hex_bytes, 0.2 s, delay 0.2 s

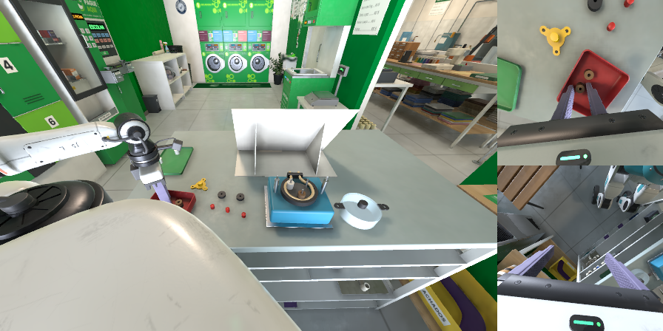R 466 185 -114, 0 100 0, -67 0 74, 128. L -271 434 356, 0 100 0, 50 0 -86, 31. Base. Head 48 39. Camera 1323, 0 63 78, 100 0 0

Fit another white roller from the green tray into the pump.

8008008008008008000008017B37487FA7FD7E3BB9800800800800800
